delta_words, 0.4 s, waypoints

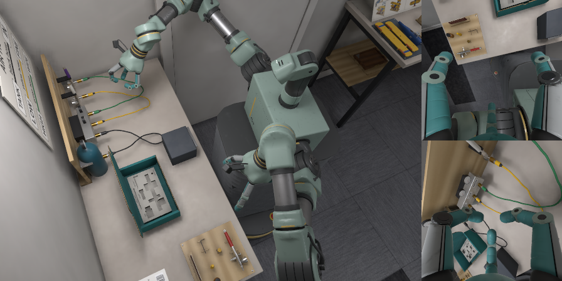R -294 955 754, -52 82 -25, 74 57 36, 32, tips 0 -24 133, 21 12 132, -21 12 132. L 152 834 307, -16 99 -5, -66 -7 75, 142, tips 0 82 147, 71 -41 147, -71 -41 147. Base. Camera 1166, 5 88 47, 100 -6 0

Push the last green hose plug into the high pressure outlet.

R right 1 up 1 tipaway 0 open 1t500500500i501501500m499501500 L right 0 B500500500
